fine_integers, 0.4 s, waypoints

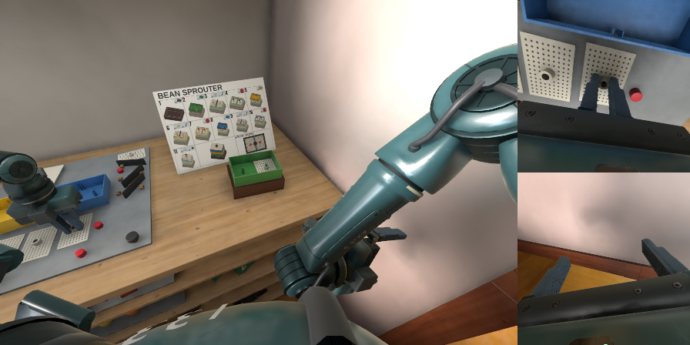R 352 -170 93, 48 -82 -33, 38 -15 91, 110. L 268 576 25, 0 0 -100, 63 -77 0, 16. Base. Camera 110 22 488, 72 19 -67, 26 -97 0
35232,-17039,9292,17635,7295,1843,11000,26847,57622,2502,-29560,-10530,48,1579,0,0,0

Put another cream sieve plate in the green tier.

35231,-17040,9295,17634,7294,1843,11000,28596,55442,6101,-29563,-10535,29,980,-38,16,5
